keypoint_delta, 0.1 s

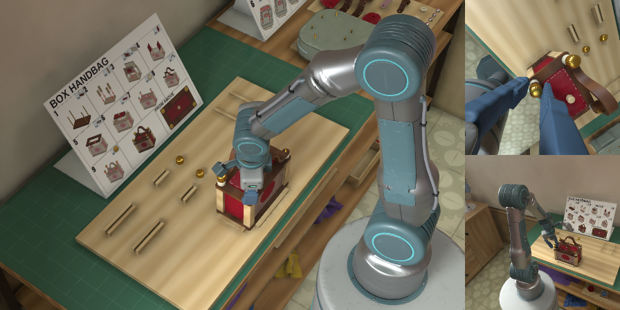R 38 1240 953, -1 98 20, -3 -20 98, 25. Camera 1404, 0 76 65, 100 0 0

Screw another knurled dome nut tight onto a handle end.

R501494505500501492486503491
